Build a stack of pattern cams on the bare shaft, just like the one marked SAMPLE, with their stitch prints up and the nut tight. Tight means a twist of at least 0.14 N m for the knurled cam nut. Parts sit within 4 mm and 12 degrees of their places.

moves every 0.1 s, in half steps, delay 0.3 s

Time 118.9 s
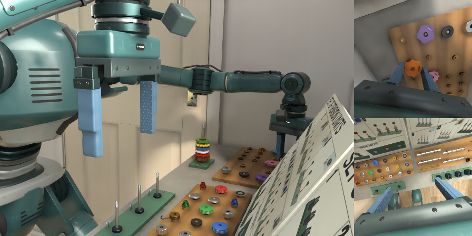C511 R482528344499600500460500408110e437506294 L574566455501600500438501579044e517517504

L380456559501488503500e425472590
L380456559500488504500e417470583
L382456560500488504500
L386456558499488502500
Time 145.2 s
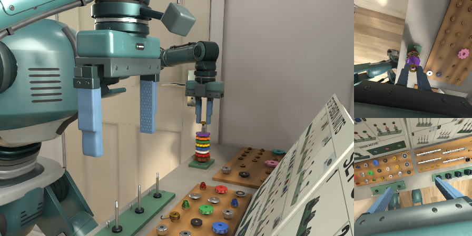C511 R482528344500600500460500408110e437506294 L521550482501600500591499460021e475503541

L500510500
L500510500
L500510500
L500510500
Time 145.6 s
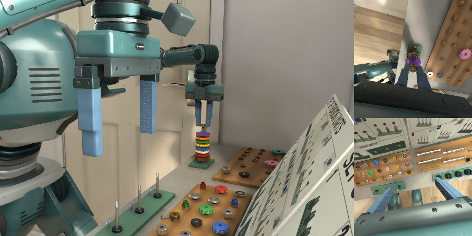C511 R482528344500600500460500408110e437506294 L521552482500600500591500460021e475502541

hold
L500502500
hold
hold
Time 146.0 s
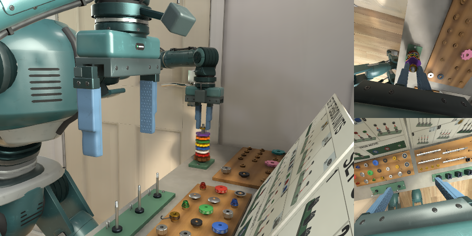C511 R482528344500600500460500408110e437506294 L521555482500600500591499460021e475502541

L500510500
L500518500502500501515
L500514500502500501509
hold
hold
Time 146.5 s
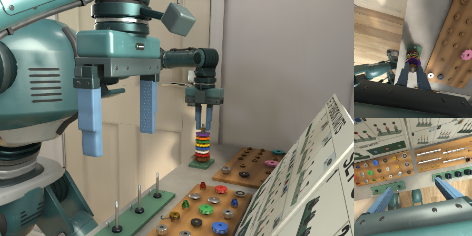C511 R482528344500600500460500408110e437506294 L521556482500600500591500460021e475502541

hold
hold
L500478500e500508504
L502456501
L510442504500496500500
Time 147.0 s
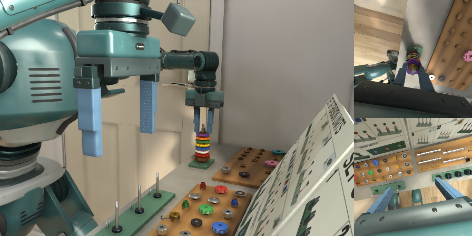C511 R482528344500600500460500408110e437506294 L521557482500600500591500460030e475503541

L524446508500490500526
L554476515500476500500
L586512525500464500500
L605534533500456500500
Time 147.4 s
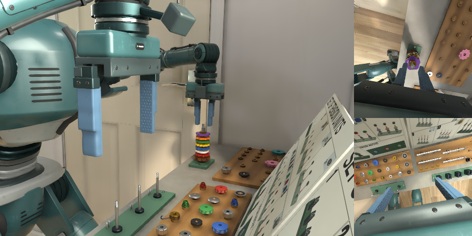C511 R482528344500600500460500408110e437506294 L522548482500600500592500461030e477504541

L611540537500454500500
L614540536501452498500
L614540536503452499500
L615540535501452498500
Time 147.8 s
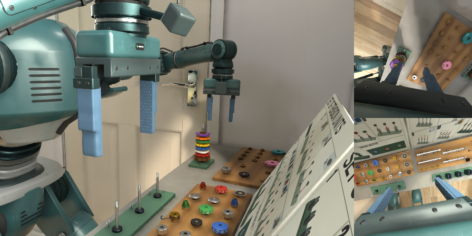C511 R482528344500600500460500408110e437506294 L540550488500600499599500487056e486507536

L616540537501452498500
L614540536502452497500
L611540534502454497500
L597546530504460498500
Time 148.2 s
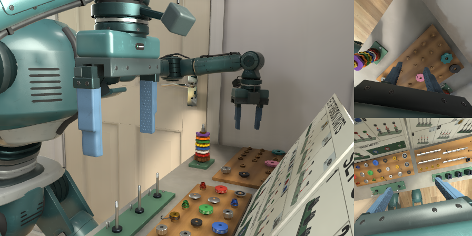C511 R482528344500600500460500408110e437506294 L567559496499600499597501526056e499512527

L578552526504468498500
L546544517502480497500
L519530507
L505516503501498498500
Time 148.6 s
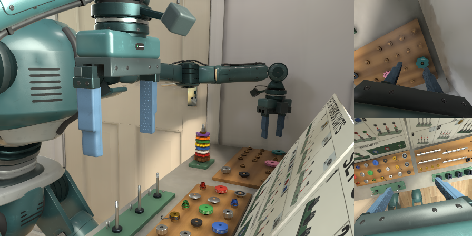C511 R482528344500600500460500408110e437506294 L585567502499600499586501550056e512516511

L502508501
L500504500
Le497492505
hold
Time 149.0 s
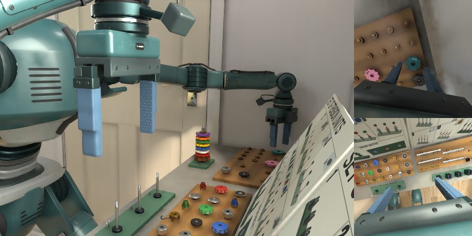C511 R482528344500600500460500408110e437506294 L589573504500600500583501556056e514517508

hold
hold
L500512500
L499524502
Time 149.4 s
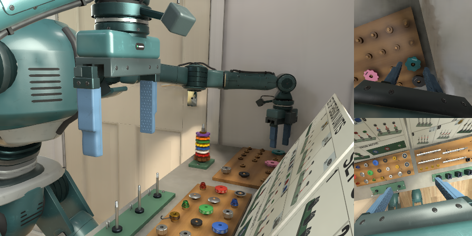C511 R482528344500600500460500408110e437506294 L589573504500600500583500556056e514516509

L499532502
L500530500
L500518500
hold
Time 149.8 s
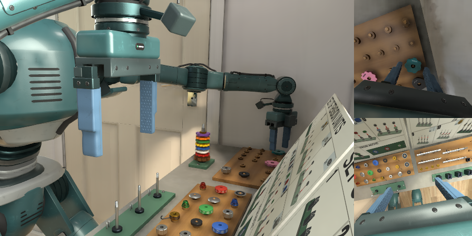C511 R482528344500600500460500408110e437506294 L589577504500600500583500556056e514518508

hold
L500500500500500500475
hold
hold
hold
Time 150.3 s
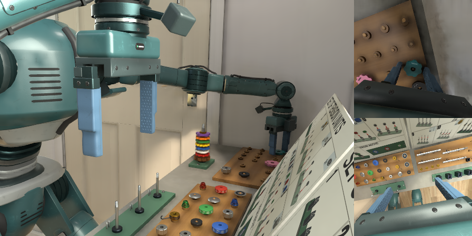C511 R482528344500600500460500408110e437506294 L589579504500600500583500556056e514519508

hold
hold
L499480502500498500500
L492460497
L464446489500492500500
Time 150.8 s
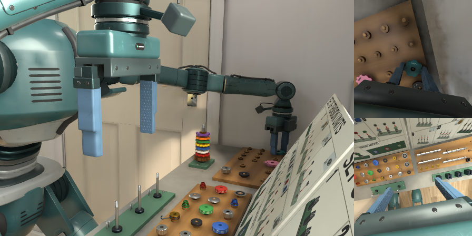C511 R482528344500600500460500408110e437506294 L589579504500600500583500556044e514519508

L434444477500484500500
L407448472500478500500
L393452468499476502500
L388456465498474503500
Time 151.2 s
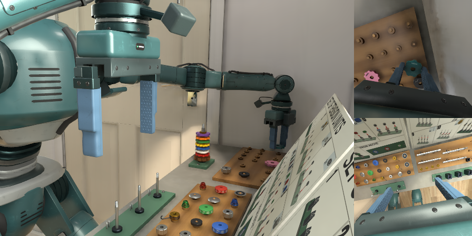C511 R482528344499600500460500408110e437506294 L584571502500600500581500559044e508516517

L388456465498472503500
L388456465499474502500
L388454465499474502500
L388454465498474503500
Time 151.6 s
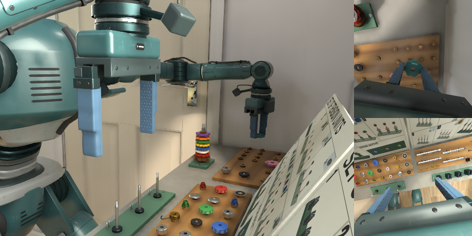C511 R482528344499600500460500408110e437506294 L562561495501600500569499573044e494511531

L388454465498474503500
L394456466499474502500
L406464469501476503500
L431490478501484503500
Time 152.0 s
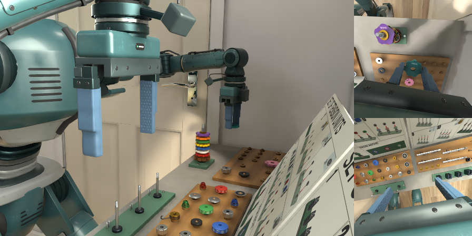C511 R482528344499600500460500408110e437506294 L539551488501600500554499584044e482505539

L461514487499490502500
L483518494
L495510497
L500504500
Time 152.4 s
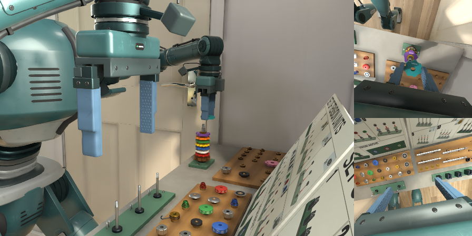C511 R482528344499600500460500408110e437506294 L522547482501600501541499591043e476503541

hold
hold
hold
L500502500500512500500
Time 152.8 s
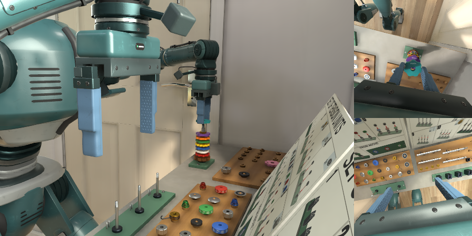C511 R482528344500600500460500408110e437506294 L521549482500600500540500592043e475502541

L500502500500532500500
L500506500500536500500
L501508498500522500500
L500510500
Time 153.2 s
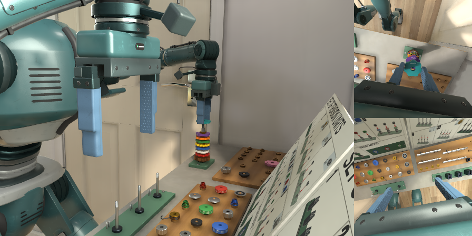C511 R482528344500600500460500408110e437506294 L521549482500600500549500587043e475502541

L500510500
L498510499
L498510499
L500510500
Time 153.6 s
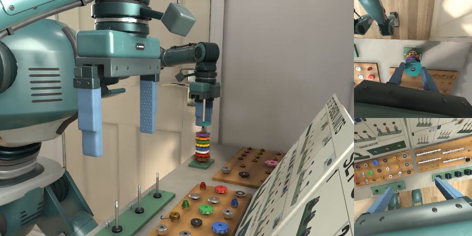C511 R482528344500600500460500408110e437506294 L521551482500600500558500582043e475502541

L502510501
L500510500
L500510500
L500510500
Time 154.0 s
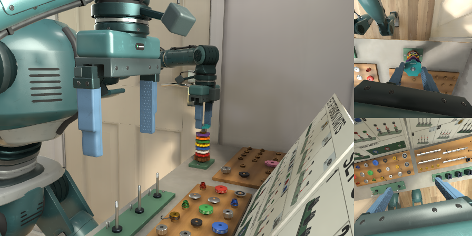C511 R482528344500600500460500408110e437506294 L521553482500600500558500582043e475502541

L500510500
L500508500
hold
hold
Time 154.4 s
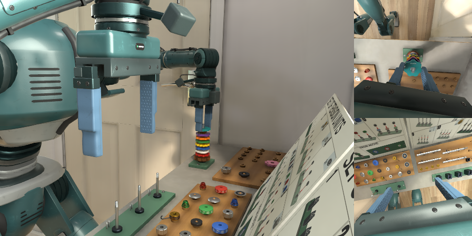C511 R482528344500600500460500408110e437506294 L521556482500600500558500582043e475502541

hold
L500500500500500500514
L500500500500500500510
hold
hold
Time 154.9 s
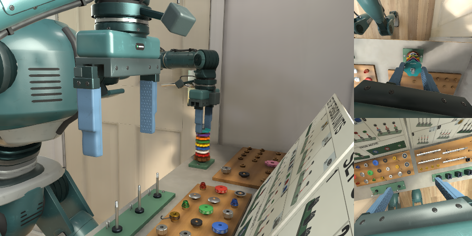C511 R482528344500600500460500408110e437506294 L521556482500600500558500582045e475502541

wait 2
L500480500e501508503
L500460500
L507450493
L513458482500500500489
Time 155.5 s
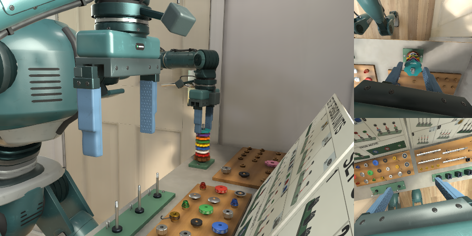C511 R482528344500600500460500408110e437506294 L521554482500600500558500582053e475503541

L532488464
L550524444
L562550428
L568558422
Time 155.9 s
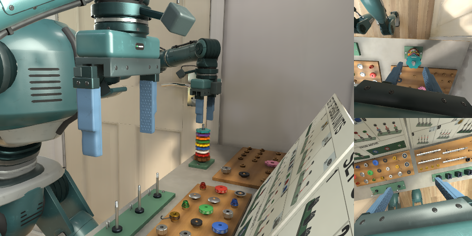C511 R482528344500600500460500408110e437506294 L524547478501600500558500582042e481505539

L569560420
L568562422
L559566433e557532436
L546566446e539528449
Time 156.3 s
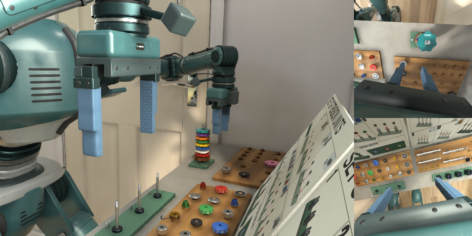C511 R482528344500600500460500408110e437506294 L538558462500600500557500582042e500513526

L526550469e521518471
L509532489
L503516499
L502508501
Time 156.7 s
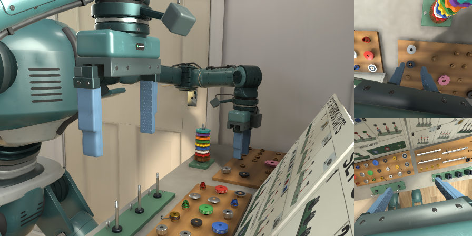C511 R482528344500600500460500408110e437506294 L547570451499600500557500582042e509519515

hold
hold
hold
L498512499
